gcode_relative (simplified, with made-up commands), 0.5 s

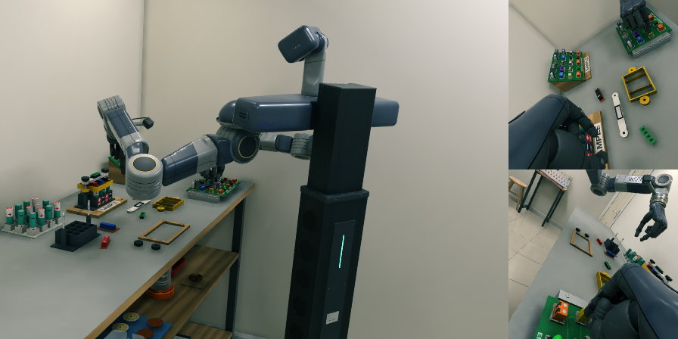R 488 39 52, -25 29 -92, -46 81 38, 0, tips 21 45 80, 17 49 125, 6 44 75, -10 40 66, -22 38 60. L 405 410 169, 0 0 -100, -82 58 0, 11, tips 15 -28 124, 15 -65 125, 6 -43 74, -10 -40 66, -21 -39 59. Base. Camera -1182 1041 650, 79 -56 -26, -56 -82 9

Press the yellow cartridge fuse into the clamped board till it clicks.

T1 G91 G1 X1.5 Y-2.9 Z-2.5
T1 M100 (index) -0.4 1.0 0.5
T2 G91 G1 X0.0 Y0.0 Z0.0 A0.0 B0.0 C0.0 S10.1
